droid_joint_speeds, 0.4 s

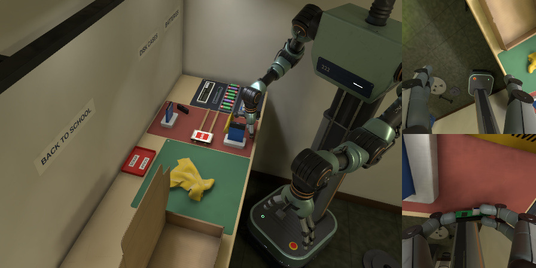R joints -36 24 116 25 -86 140, 192 -307 17, -14 7 -99, -65 -76 4, 38, tips 0 -29 129, 12 25 131, -12 27 130. L joints 57 0 58 0 -115 90, 657 237 319, 0 0 -100, 0 -100 0, 126, tips 0 75 145, 12 -74 147, -12 -74 147. Torso joints 849. Base. Camera 1181 444 1090, -49 -56 -67, -78 62 6

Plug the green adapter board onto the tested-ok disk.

[-0.02, 0.04, 0.06, 0.03, -0.02, 0.03, 0.81, 0.000, 0.000, 0.000, 0.000, 0.000, 0.000, 0.000, 0.000, 0.000, 0.00, 0.00, 0.00, 0.00, 0.00, 0.00, 0.00, 0.000, 0.000, 0.000, 0.000, 0.000, 0.000, 0.000, 0.000, 0.000, 0.000, 0.000, 0.000, 0.000]
